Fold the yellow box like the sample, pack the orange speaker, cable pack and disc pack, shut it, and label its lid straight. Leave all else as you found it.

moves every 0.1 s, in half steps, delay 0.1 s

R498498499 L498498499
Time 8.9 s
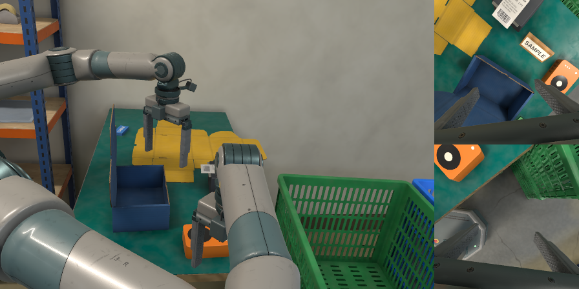C525 R514643392500600500580500440128e514587308 L472629495500600500580500440128e392574521

R498494499 L498494499
R498486499e501496502 L498486499e503490497
R498472499e501480502 L496472499e503476497
R498456499e501470504 L496456501e501460498
R496442499e503470505 L496442501e503450497
R496436499e503464505 L496438501e503446497
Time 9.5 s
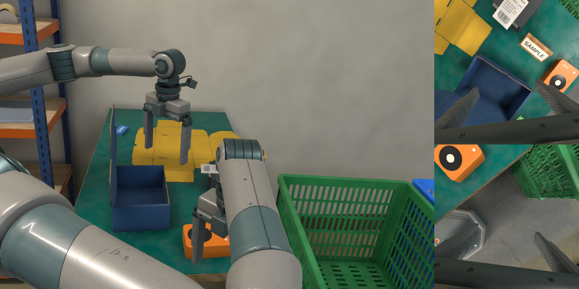C525 R514639392500600500580500440128e514584308 L472626495500600500580500440128e392571521

R498440499e503460505 L498440499e505446497
R498442499e501456504 L498444499e503448497
R498444499e501454502 L498444499e503448497
R498442499e501454502 L498442499e503448497
R498442499e501452502 L496442499e503446497
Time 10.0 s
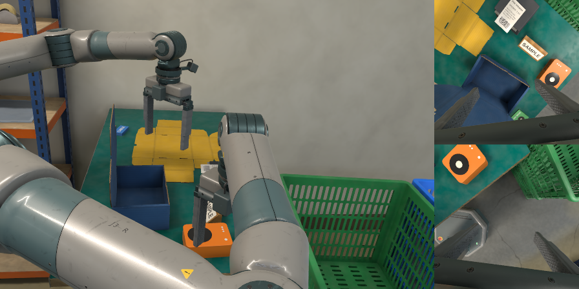C525 R514628392500600500580500440128e514575309 L472615495500600500580500440128e392560521

R498444499e501454504 L496444499e503448497
R498448499e501456502 L496446499e503450497
R498450499e501458502 L498450499e503454497
R496452499e501456502 L498452499e503454497
R496450499e501456502 L498452499e503454497
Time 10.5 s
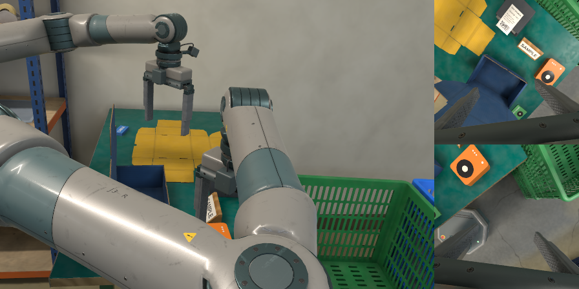C525 R515617392500600500580500440128e514564309 L472604495500600500580500440128e392549521

R496450499e501458502 L498450499e503454497
R498448499e501458502 L496448499e503452497
R498448499e501460504 L496448501e503452497
R498450499e501460502 L496450501e503454497
R498454499e501460502 L496454501e506456498
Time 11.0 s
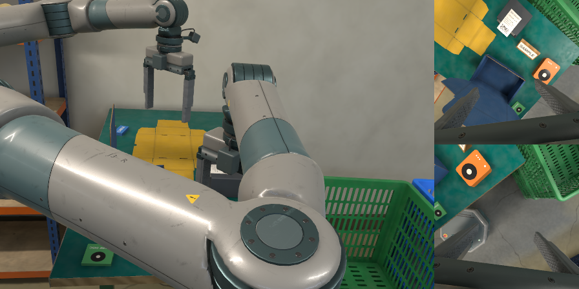C525 R514607392500600500580500440128e514554309 L472594495500600500580500440128e392540521

R496464499e500454500 L498464499e504462499
R496476499e500470500 L498476499
hold
hold
hold
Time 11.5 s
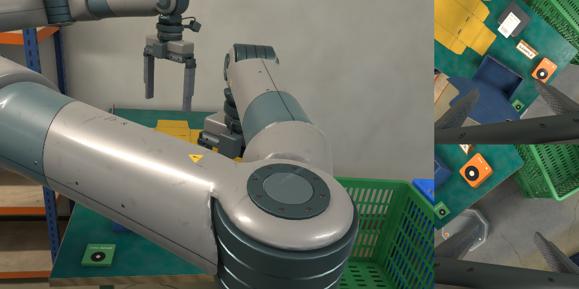C525 R514601392500600500580500440128e514545308 L472588495500600500580500440128e392533521

hold
L496496499 B501504496
B503511488
R496496499 B506521478
B509531468
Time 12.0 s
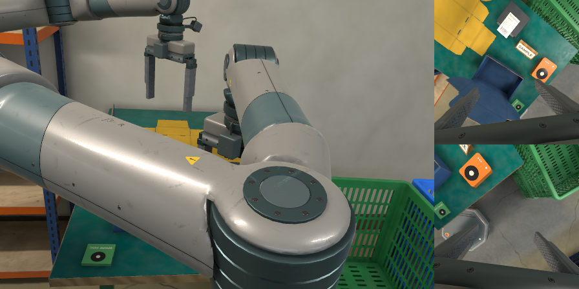C525 R514601391500600500579500439128e511546308 L473588494500600500579500439128e392533522

B513540459
B515548450
B518555443
B520560437
B522563432
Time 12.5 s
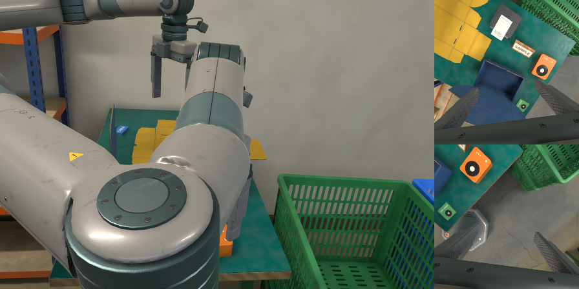C525 R500601387500600500569500428128e485546305 L475588495500600500569500428128e400533535

B522566429
B523568428
B523568428
B523566429
B521563433
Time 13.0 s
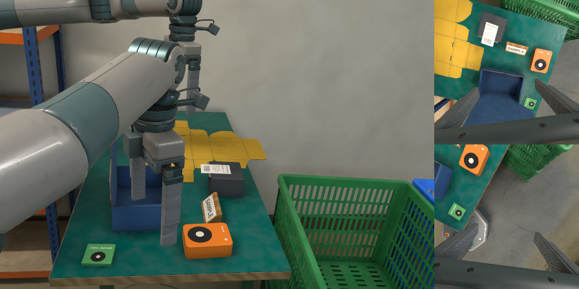C525 R477601384500600500548500412128e442546308 L480588495500600500548500412128e418533552

B520559438
B517553444
B515546450
B512538459
B509530468
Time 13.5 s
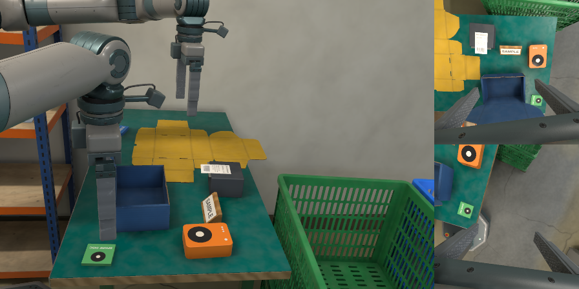C525 R458601386500600500528500404128e406545319 L485588493500600500528500404128e436533562

B506521478
B503511488
hold
hold
hold
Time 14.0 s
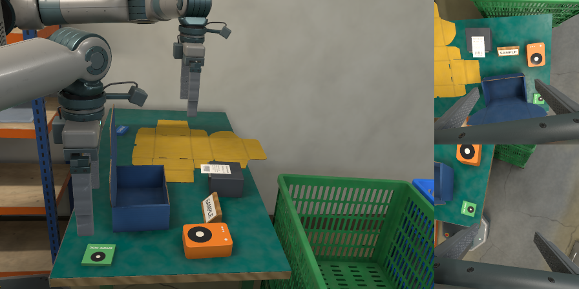C525 R451601387500600500521500402128e395544324 L486588493500600500521500402128e443532564

hold
hold
hold
hold
hold
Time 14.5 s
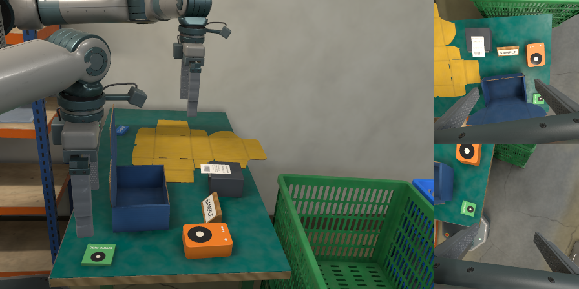C525 R451601387500600500521500402128e396546324 L486588492500600500522500402128e443533565

hold
B503503500
B512511499
B524522497
B534532496
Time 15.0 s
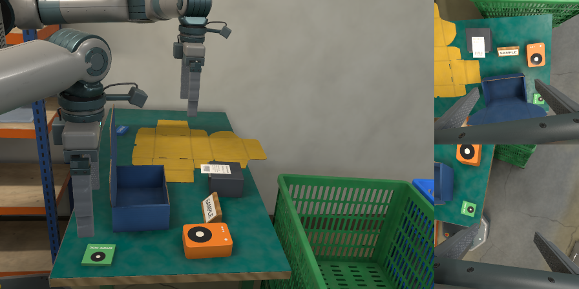C525 R452601388500600501521501402128e397546326 L487587493500600501521501402128e444533566

L506504515 B540538496
B542540496
B541538496
B534532496
B525523497
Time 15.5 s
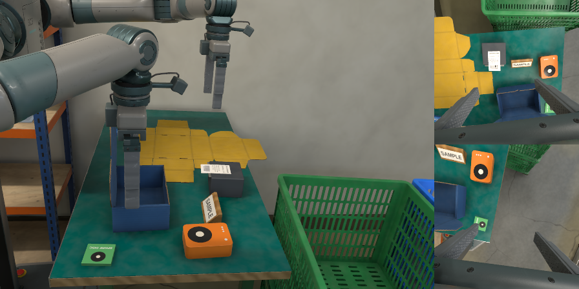C525 R467601411500600500520500402128e410546347 L504588516499600500520500402128e461533587

B513512498
hold
hold
hold
hold
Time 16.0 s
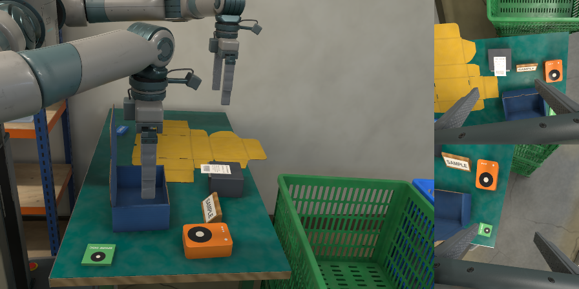C525 R471601416500600500519500402128e414543354 L508587521500600500519500402128e467532594

hold
hold
hold
hold
R494502502500498500500 L495498503
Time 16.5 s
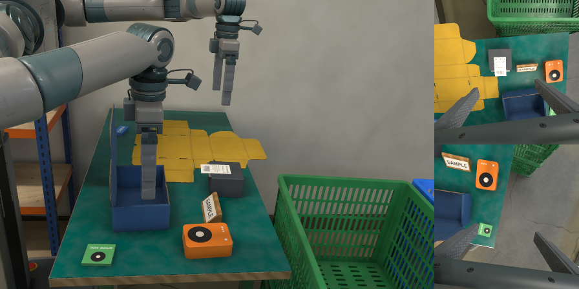C525 R472601417500600500519500402128e415546354 L509588521500600500520500402128e466533594

R501522520501492498500 L493510529
R509546541503482497500 L491526558500500500497
R516576566505472497500e548618531 L487542590500502500500
R520594582507464494500e550618539 L483554614500502500489
R522606591507460494500e552616546 L478558626
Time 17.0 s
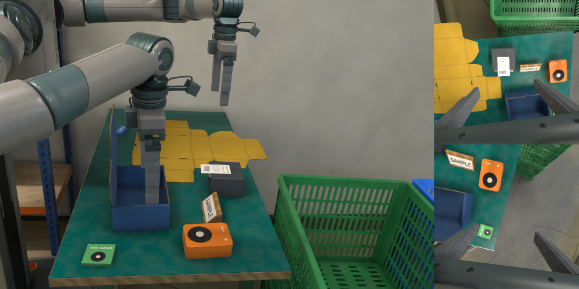C525 R473607421501600502527501404128e418556357 L508591527500600500519500402125e465535601

R521608596507458494495 L477560630500502500490
R521606602509456494500e550606557 L477560630
R518600607509456494497e551594559 L477560630500502500490
R517590618508454492500e553592567 L477562630
R513578627508454492500e557592576 L479562632500502500491
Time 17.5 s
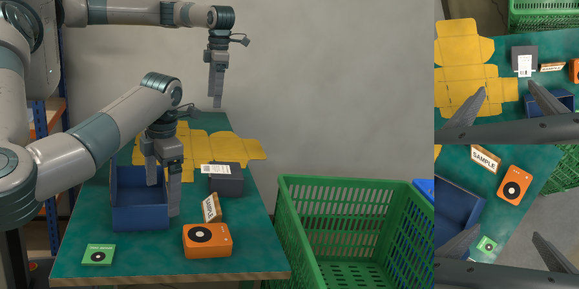C525 R478628440503600507553505416121e428578366 L504603553500600500518500402097e457543623

R507564637508452492500e565576580 L477562632501504502500
R503548642509454494495e573562586 L477562632500504500490
R498530648509456494500e581542586 L477562630
R494516649509458494500e583536594 L477562630500502500490
R491502652509458494500e590518596 L479562632
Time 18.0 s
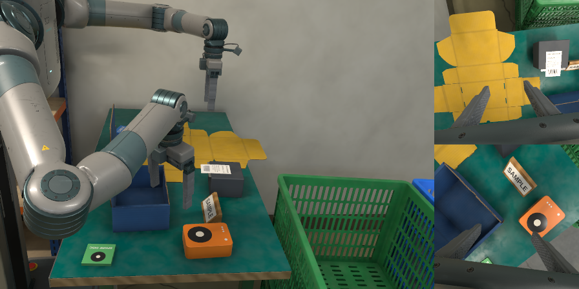C525 R480642466504599514577506437116e442593382 L501616579500600500516500401078e444550643

R489492652509460494496e589514602 L479560632500502500491
R486488651509460494500e592498606 L479562632
R486486651509460494500e586500612 L477562632502502499490
R484488649507460494500e577504618 L477562630502502499500
R484492649507460496495e574494621 L476560628502502499490
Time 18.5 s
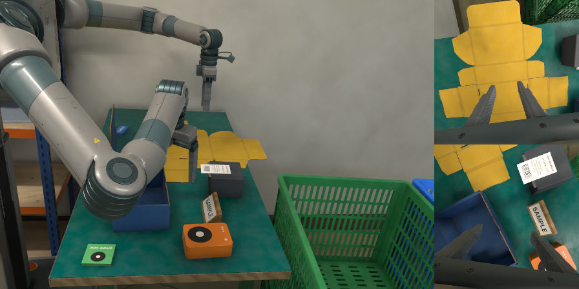C525 R478641496503598520592505462112e460595402 L498629605500600499514499401049e430556657

R482498650507460496500e566496623 L479560630500502500500
R481504648509462495500 L479560630500502500490
R481510648507470496500 L479560630500502500500
R481516646505478497497e533510632 L480560627502504499491
R478522644505484497500e525508634 L480562625
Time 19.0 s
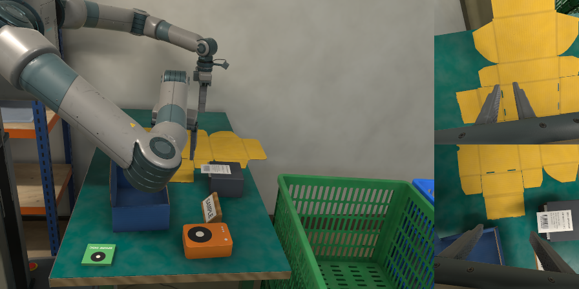C525 R476642527500597525599503488107e473596427 L494641631499600499513499401029e417560665

R478528642503486497500e517510632 L479566624502502499490
R476534641503486497500e514500631 L481580607501502498500
R477536639503486497500e516486628 L483592585501502498490
R477538639505486497500e519466625 L490592554
R479542638505486497497e511470625 L495578528
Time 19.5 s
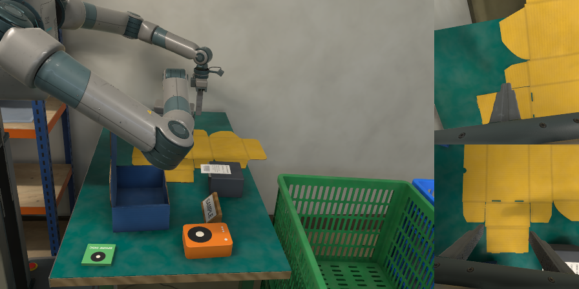C525 R472648556498596526600502499104e477596454 L490656655500600499511499401000e410564668

R479542638505488497500e505464629 L498550509502500499500
R478546634503488497500e505448633
R479558622504488499500e504434625
R482572602504490499500e502428615
R490580565e496448586
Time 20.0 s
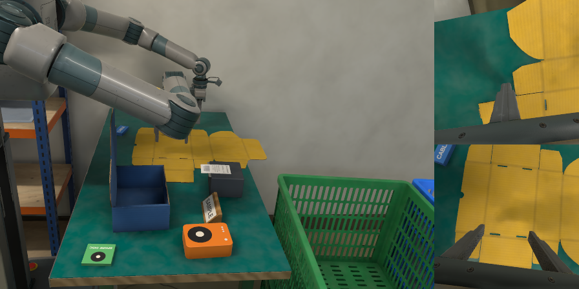C525 R468657584497596528600500508101e479587480 L490667659500600500511500401000e410569667

R496580532e493470560
R500566508e494490531
R501550498e494498518
R499528498
hold
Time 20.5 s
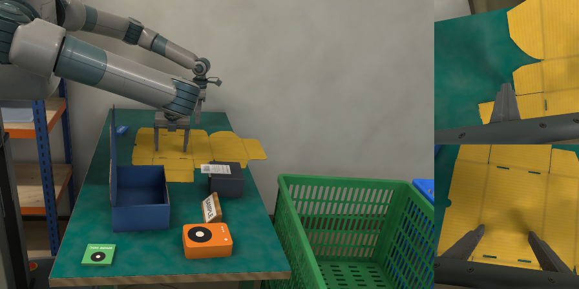C525 R467672592497596529599500511101e479581492 L490667658500600500511500401000e410569667

hold
hold
R499514496
hold
hold
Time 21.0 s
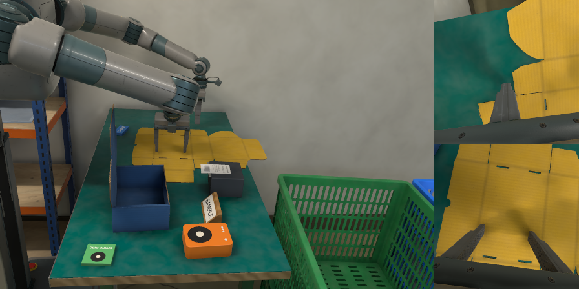C525 R467672592497596529599500511101e479579493 L490667658500600500511500401000e410569666

hold
L498494499
hold
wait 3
R499510498 L500514500
R499506498 L502530499
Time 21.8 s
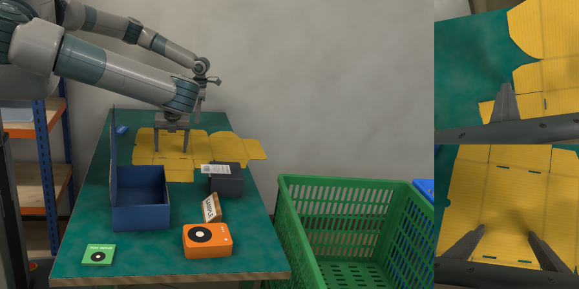C525 R467672592497596529599500511101e479579493 L490667658500600500511500401000e410569667

R499504498 L501538498
L501534496
L499520490
L500508484
L501502481
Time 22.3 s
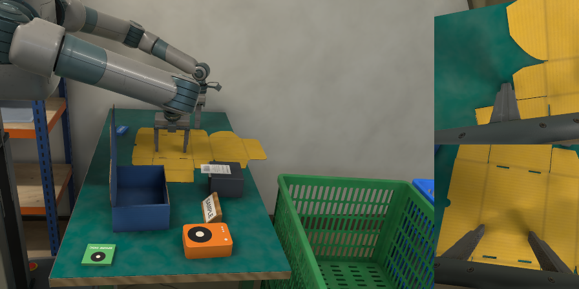C525 R467672592497596529599500511101e479579493 L490673658500600500511500401000e411572665

L502500483
L501498487e511496495
L500494492
L500486492
L499474490498500501500
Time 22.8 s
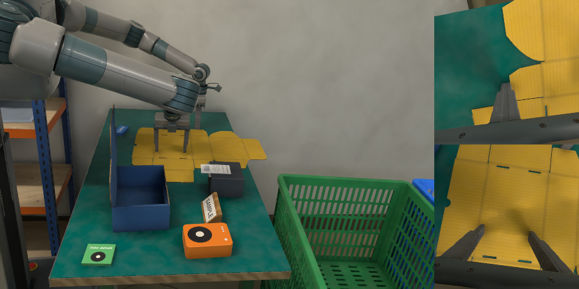C525 R467672592497596529599500511101e479579493 L490673656500600501511501401000e412572665

L499462488
L500454484
L502446475
L503442464
L505448447
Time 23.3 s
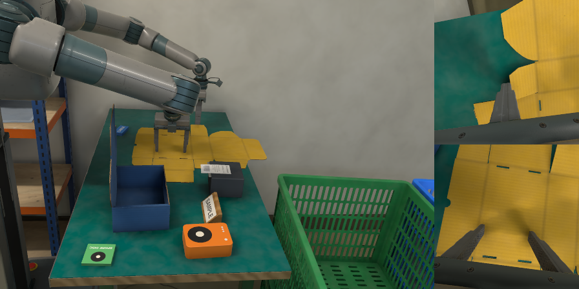C525 R467672592497596529599500511101e479579493 L491665654500600501511501401000e411569666

L506460430
L509478409
L512496389e536504478
L512520383
L510546390
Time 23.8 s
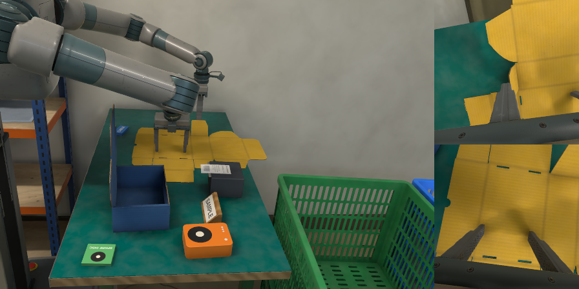C525 R467672592497596529599500511101e479579493 L492657640500600501511501401000e414565666

R499504496500500500500 L511548418
R499504496 L504550439
L501550458
L500542475
L498528486
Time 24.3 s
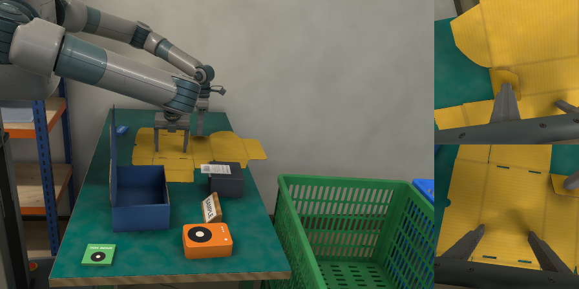C525 R467672592497596529599500511101e479579493 L494668626500600500511500401000e420572660

L499510496
L496480509
L491454527
L481436559
L466432583
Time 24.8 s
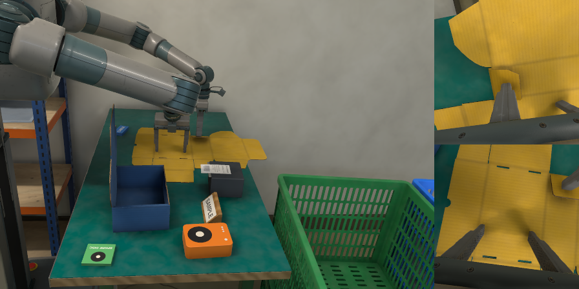C525 R467672592497596529599500511101e479579493 L493667628500600500511500401000e420572660

L442444594e433460551
L418460588e415460556
L393480566
L375496544
L365506528
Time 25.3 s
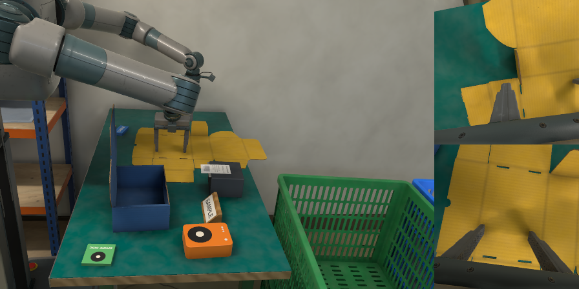C525 R467672592497596529599500511101e479579493 L480658644500600500511500401000e405564670

L361508523
L361508521
L360510519
L364514518
L372518518
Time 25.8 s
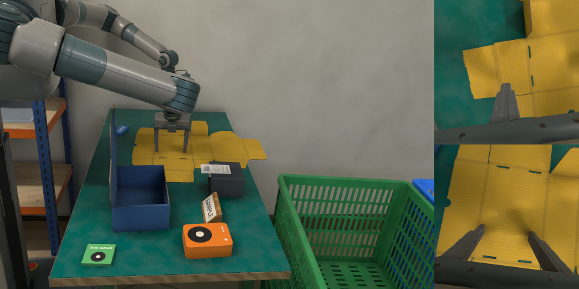C525 R467672592497596529599500511101e479579493 L452660649500600500511500401000e382561679

L396526513
L422530510
L453524504
hold
hold
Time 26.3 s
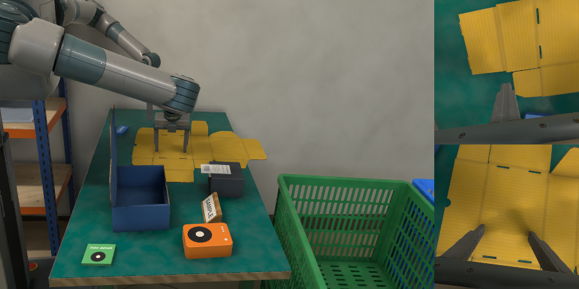C525 R467672592497596529599500511101e479579493 L435666652500600500511500401000e366557681

hold
hold
L498518499500498500500
L498536499
L497544497
L498538494e522514496
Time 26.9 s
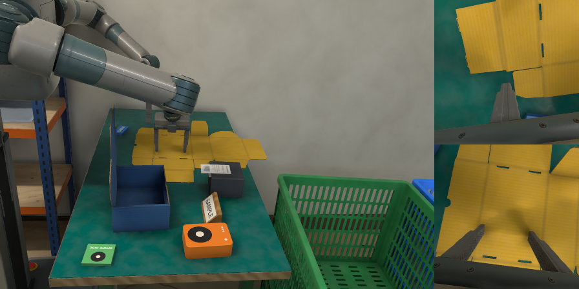C525 R467672592497596529599500511101e479579493 L434669652500600500512500401000e366558681

L499522490
L500510484
L502502483
L502498483
L501496487
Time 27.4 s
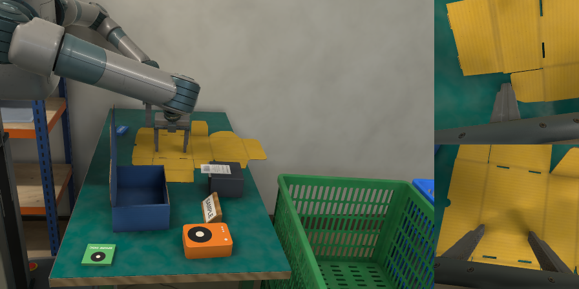C525 R467672592497596529599500511101e479579493 L434673650500600500512500401000e369560681

L500494492
L500486492500500500500
L501474489
L501462487
L502454483
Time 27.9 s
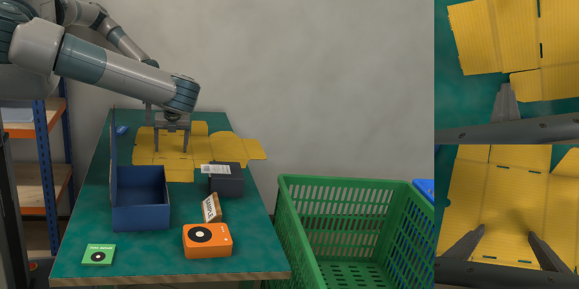C525 R467672592497596529599500511101e479579493 L434671650500600501512501401000e369560681

L503446474
L505442464
L507448448
L509460431
L513478410
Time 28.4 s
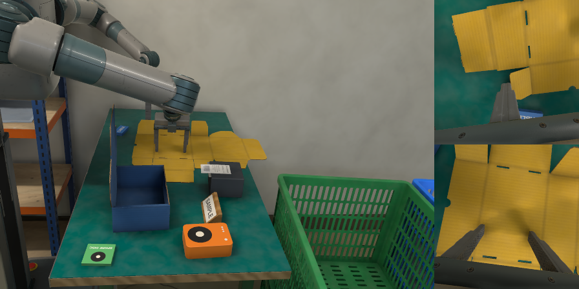C525 R467672592497596529599500511101e479579493 L435661645499600501512501401000e368557681

L514496391
L517520384e574540484
L512528399
L508540421
L504550439
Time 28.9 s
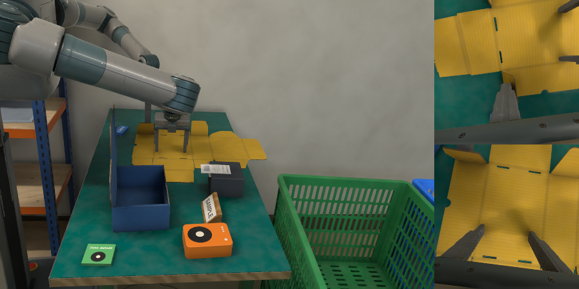C525 R467672592497596529599500511101e479579493 L438662626500600501512501401000e378562679

L503552458
L502544475
L501530487
hold
hold
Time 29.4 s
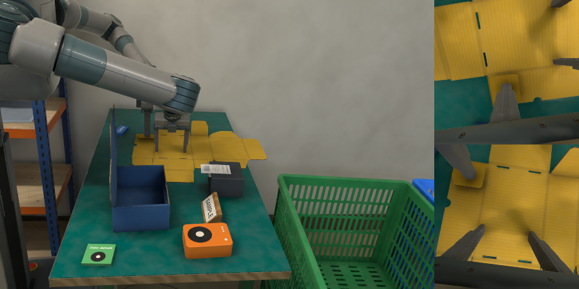C525 R467672592497596529599500511101e479579493 L438671619500600500512500401000e385569676

hold
L498470499
R499500498 L499438498
R501476496 L503404497500504500500
R504450493500502500500 L507392496499510498500
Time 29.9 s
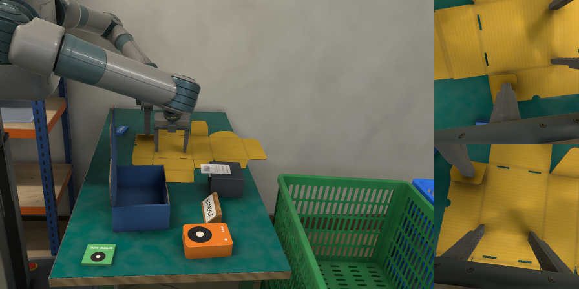C525 R467672592497596529599500511101e479579493 L438666619500600500512500401000e385568676

R512436484498514501500 L513418494497524497500
R520442476497528503495 L519454495495536495510e498472507
R527462468493540506500 L524486496494544493509
R532476467493544506492 L529500499494548491511
R536486464491546506500 L531504498494550491500
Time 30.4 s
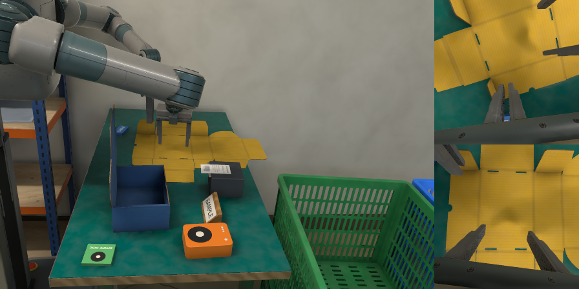C525 R470662589499596527600502496088e482574490 L442654618503600497492497400008e383562678

R536490464491548506491 L530504496494552491511
R537490461491548506500 L528504497494550491500
R537490461493548506492 L528506495494550491509
R539490459493548506500 L528506497493550489500
R537490461493548506491 L530506496493550489509
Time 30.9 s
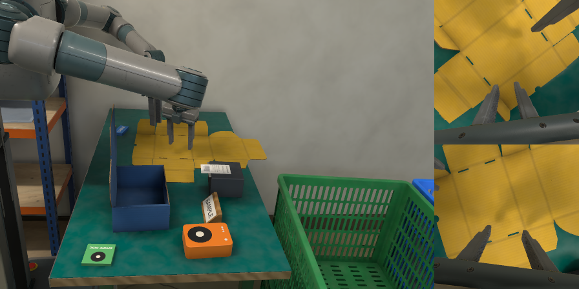C525 R478661582503598521593505463071e484572486 L448655618506599491458494409035e384561678

R537490461491548506500 L528504497493550489500
R535490462491548506491 L528504497494550491509
R537492459491548506500 L528504495494552491500
R535492460491546506492 L528504495495552491509
R537492459491546506500 L528506495495550491500e522496496
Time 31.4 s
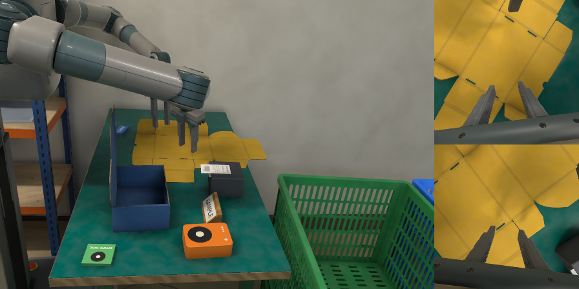C525 R485659574505599515575506435045e485571482 L454657618507598483429493430061e385562678

R535490462491546506491 L528506497494550491509e522496496
R535490460493548504500 L526506497494550491500e521502494
R535490462493548504492 L528504497494550491509e521504494
R535490460493548506500 L526504495493550489500
R535490462491548506491 L526506495493550489509
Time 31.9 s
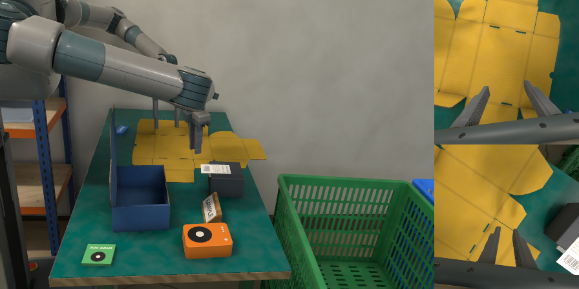C525 R493658567504600508550505414028e486570479 L460658617506597476409496459080e389562677

R533490460491548506500 L524520498494546491500
R533494462491546506491 L520536497496542493508
R530510465493544506500 L514556496497528495500
R525530470495538503490 L506566498499516496503
R517548479497526503500 L501562498
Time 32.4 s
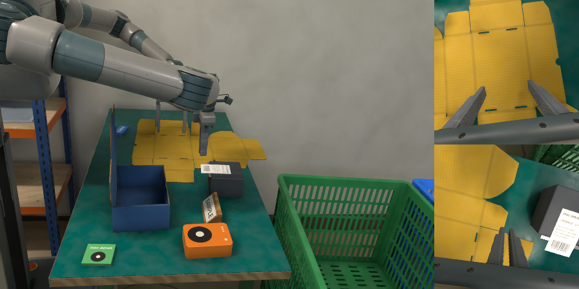C525 R500657559501600502520501402000e487570476 L464665617503596471401499487100e393565675

R509554487 L498550499
R502540493 L498530499
hold
hold
hold
